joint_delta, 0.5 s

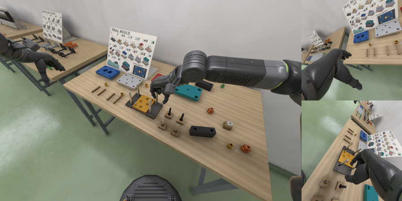R joints 101 39 -95 114 80 -54 28, 439 -36 155, 1 0 -100, 61 79 1, 24, tips 15 17 125, 15 68 126, 6 43 74, -10 40 66, -21 39 59. L joints 88 72 -67 92 77 -75 19, 518 440 224, 0 0 -100, -100 -1 0, 96, tips 15 12 123, 21 -106 124, 4 -106 125, -13 -107 122, -28 -104 102. Torso joints 297. Base. Head 0 46. Camera 91 1 527, 67 0 -74, 0 -100 0

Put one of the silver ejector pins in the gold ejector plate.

R513683502718444455617488t500511499i500495499m500500500l500500500 L499500500498500501499500
